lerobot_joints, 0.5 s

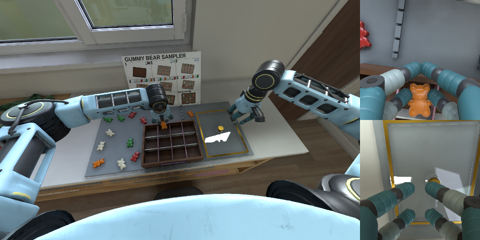R joints 59 74 -59 123 84 -95 -43, 394 -295 158, 0 0 -100, 0 100 0, 11, tips 19 -13 131, 19 14 131, -19 14 131, -19 -14 131. L joints 78 24 -93 100 -118 83 -3, 486 41 91, 28 3 -96, 15 -99 1, 0, tips 18 7 131, 19 -5 131, -19 -17 132, -19 17 131. Torso joints 705. Base. Camera 125 -9 593, 56 -6 -83, -11 -99 0
{"right_j1.pos": 59.1, "right_j2.pos": 74.4, "right_j3.pos": -59.1, "right_j4.pos": 123.2, "right_j5.pos": 83.6, "right_j6.pos": -95.0, "right_j7.pos": -43.4, "right_grip.pos": 10, "right_thumb_x.pos": 18.6, "right_thumb_y.pos": -13.4, "right_thumb_z.pos": 130.7, "right_index_x.pos": 18.6, "right_index_y.pos": 13.6, "right_index_z.pos": 130.8, "right_middle_x.pos": -18.6, "right_middle_y.pos": 13.8, "right_middle_z.pos": 131.1, "right_ring_x.pos": -18.6, "right_ring_y.pos": -13.7, "right_ring_z.pos": 130.8, "left_j1.pos": 78.2, "left_j2.pos": 24.4, "left_j3.pos": -92.8, "left_j4.pos": 100.3, "left_j5.pos": -118.2, "left_j6.pos": 82.5, "left_j7.pos": -2.7, "left_grip.pos": 0, "left_thumb_x.pos": 18.4, "left_thumb_y.pos": 7.4, "left_thumb_z.pos": 130.7, "left_index_x.pos": 18.6, "left_index_y.pos": -5.5, "left_index_z.pos": 130.6, "left_middle_x.pos": -18.6, "left_middle_y.pos": -17.0, "left_middle_z.pos": 131.5, "left_ring_x.pos": -18.6, "left_ring_y.pos": 16.9, "left_ring_z.pos": 131.2, "t1.pos": 705.0, "forward.pos": 0.0, "left.pos": 0.0, "turn_left.pos": 0.0}

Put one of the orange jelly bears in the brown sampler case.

{"right_j1.pos": 59.1, "right_j2.pos": 74.3, "right_j3.pos": -59.1, "right_j4.pos": 123.2, "right_j5.pos": 83.5, "right_j6.pos": -95.0, "right_j7.pos": -43.4, "right_grip.pos": 10, "right_thumb_x.pos": 18.6, "right_thumb_y.pos": -13.1, "right_thumb_z.pos": 130.7, "right_index_x.pos": 18.6, "right_index_y.pos": 13.0, "right_index_z.pos": 130.8, "right_middle_x.pos": -18.6, "right_middle_y.pos": 13.3, "right_middle_z.pos": 131.0, "right_ring_x.pos": -18.6, "right_ring_y.pos": -13.3, "right_ring_z.pos": 130.7, "left_j1.pos": 77.8, "left_j2.pos": 3.3, "left_j3.pos": -96.4, "left_j4.pos": 91.7, "left_j5.pos": -128.5, "left_j6.pos": 82.6, "left_j7.pos": 4.4, "left_grip.pos": 0, "left_thumb_x.pos": 18.4, "left_thumb_y.pos": 4.6, "left_thumb_z.pos": 129.7, "left_index_x.pos": 18.6, "left_index_y.pos": -1.6, "left_index_z.pos": 128.8, "left_middle_x.pos": -18.6, "left_middle_y.pos": -10.1, "left_middle_z.pos": 129.5, "left_ring_x.pos": -18.6, "left_ring_y.pos": 10.5, "left_ring_z.pos": 129.3, "t1.pos": 705.0, "forward.pos": 0.0, "left.pos": 0.1, "turn_left.pos": 0.0}
